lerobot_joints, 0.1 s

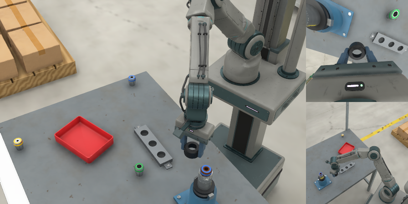R joints 15 38 43 92 -29 61 -151, 586 137 129, 1 0 -100, 14 -99 0, 50. Torso joints 512. Base. Camera 1307 595 1096, -56 -48 -67, -65 76 0
{"j1.pos": 14.9, "j2.pos": 38.4, "j3.pos": 43.3, "j4.pos": 92.4, "j5.pos": -29.3, "j6.pos": 60.7, "j7.pos": -151.3, "grip.pos": 45, "t1.pos": 511.7, "forward.pos": 0.0, "left.pos": 0.0, "turn_left.pos": 0.0}

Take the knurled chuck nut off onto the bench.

{"j1.pos": 13.7, "j2.pos": 41.1, "j3.pos": 39.2, "j4.pos": 97.4, "j5.pos": -31.6, "j6.pos": 52.7, "j7.pos": -144.0, "grip.pos": 36, "t1.pos": 511.8, "forward.pos": 0.2, "left.pos": 0.0, "turn_left.pos": 0.0}
